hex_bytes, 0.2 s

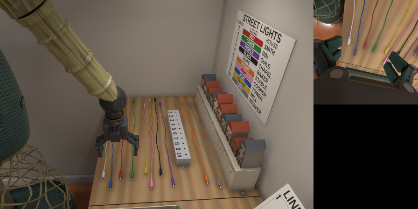R -134 607 593, -1 100 1, 100 1 7, 112. Base. Camera 718, 1 55 83, 100 -1 0

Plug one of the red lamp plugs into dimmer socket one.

7FC81188E7E58018035B9800800800
